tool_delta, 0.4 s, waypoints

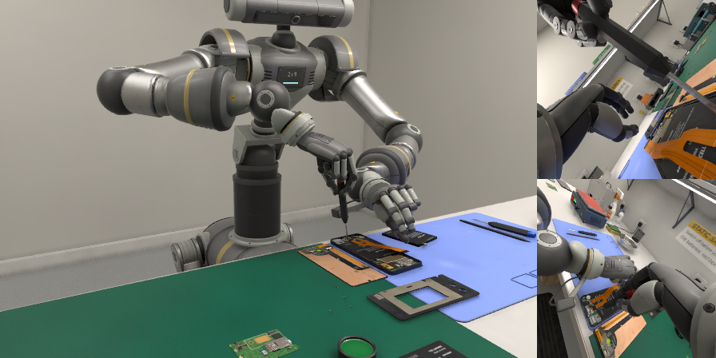R 129 188 730, 21 98 2, 88 -18 -45, 3, tips 14 31 104, 21 47 106, 5 46 105, -8 36 48, -18 34 44. L 226 243 657, 30 57 -76, 14 76 63, 19, tips 13 -24 104, 20 -55 105, 6 -55 105, -8 -34 56, -18 -32 50. Camera 298, 0 23 97, 100 0 0

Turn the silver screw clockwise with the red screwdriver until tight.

R499500500500500502497t501507498i499495498m500497498r500499501l500500501 L500500500500500500501t500501500i501500500m500500500r500500500l500500500
